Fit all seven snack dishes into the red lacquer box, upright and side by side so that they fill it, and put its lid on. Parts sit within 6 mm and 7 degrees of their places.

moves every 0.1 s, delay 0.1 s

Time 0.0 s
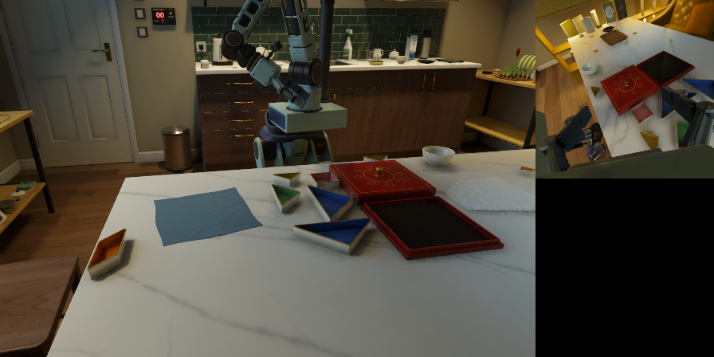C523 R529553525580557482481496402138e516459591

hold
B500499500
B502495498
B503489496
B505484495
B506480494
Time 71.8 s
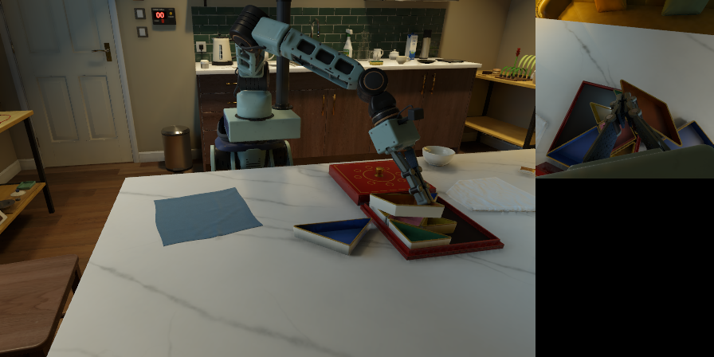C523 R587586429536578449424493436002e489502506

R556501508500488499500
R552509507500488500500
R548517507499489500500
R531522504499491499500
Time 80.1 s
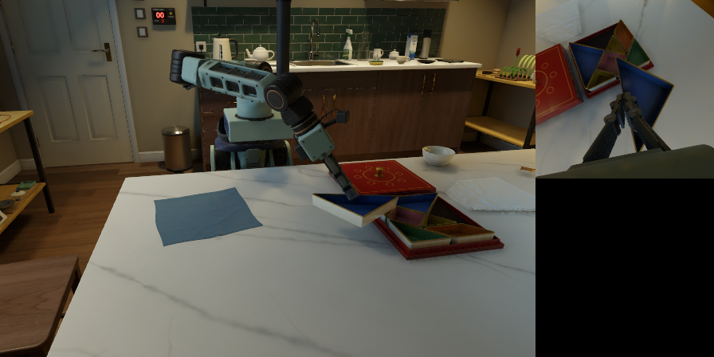C523 R549589444556582489491493401002e444527509

R539499507500518500500
R538499507500518500500
R537500507500518500500
R537500506500518500500
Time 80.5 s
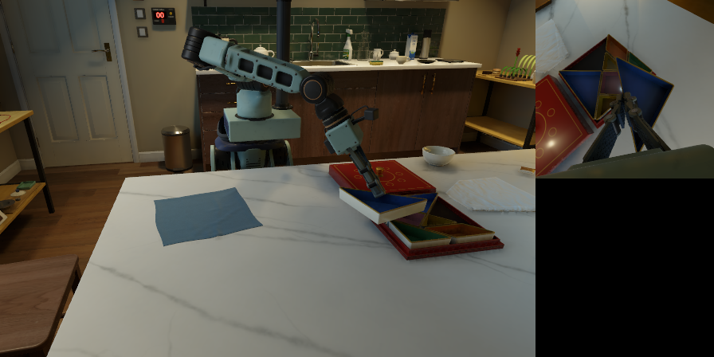C523 R566589446551582474464493407002e455514508

R537500506500519500500
R538499507500519500500e552473503
R538499507500519500500e552481504
R538499507500519500500e552488504
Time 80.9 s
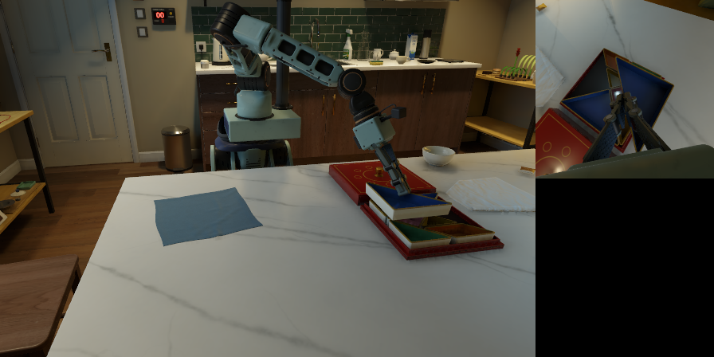C523 R582590449542582461441492420002e476500508

R538499507499519499500e552494504
R537499506499519500500
R536500506500519500500
R538500507500519500500
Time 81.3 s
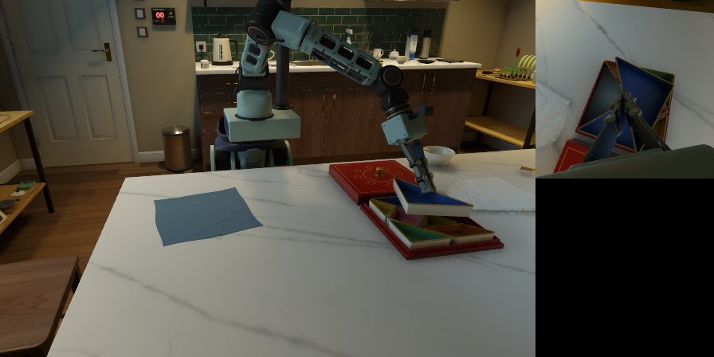C523 R599589451529582451420492440002e498498509

R537501507499518500500
R537502507499518500500
R536505507499518500500
R533509506499517500500
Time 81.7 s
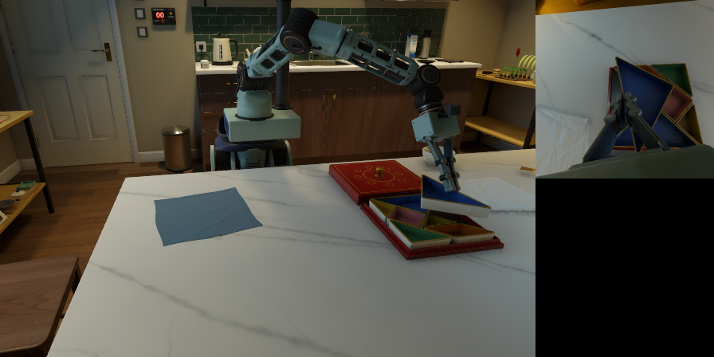C523 R615590454514582444407492465002e522504513

R522512504499513500500
R512512503500509499500
R505507501
R501502500499501500500
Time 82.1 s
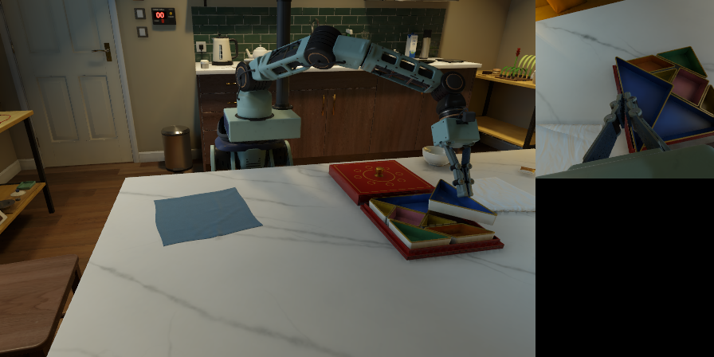C523 R624595455504582443402492482002e539514519

hold
hold
R502501500
R503503499
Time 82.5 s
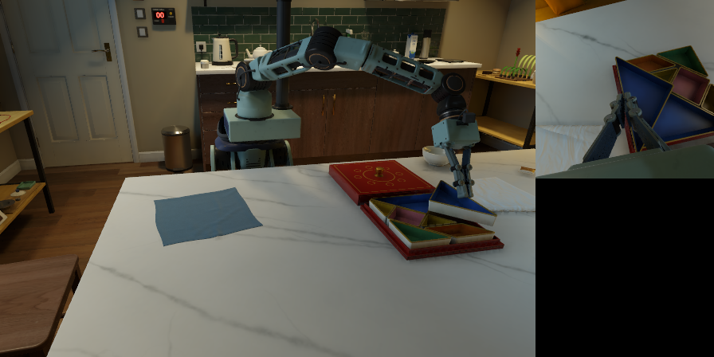C523 R624595455504581442402492482002e540515519

R503508500
R501511500
R500511500
R500511500
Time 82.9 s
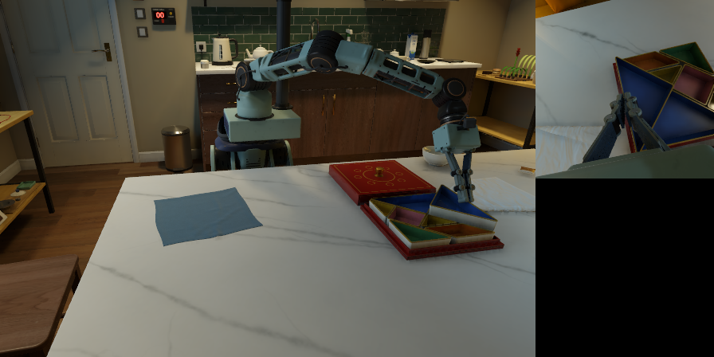C523 R625599455504581442402492482002e541517519

R499511500
R500511500
R500508500
R500505500
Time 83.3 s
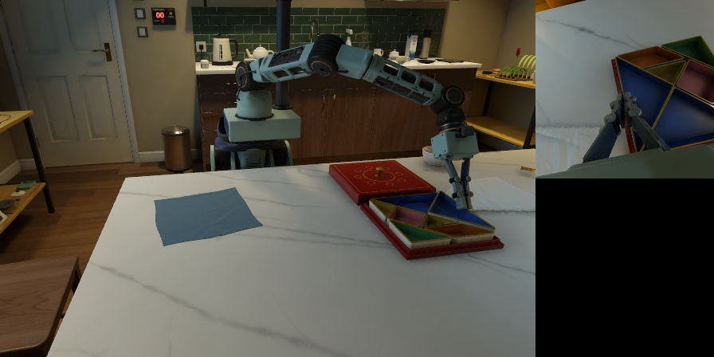C523 R625604455504581442402492482002e542520519

R500502500
hold
hold
hold
R500500500500500500511
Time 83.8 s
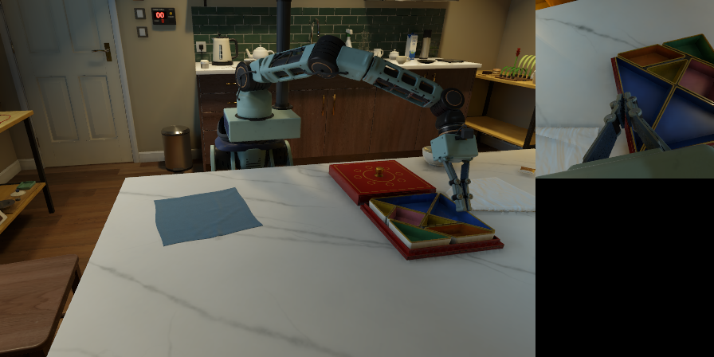C523 R625605455504581442402492482002e542520519

hold
hold
hold
hold
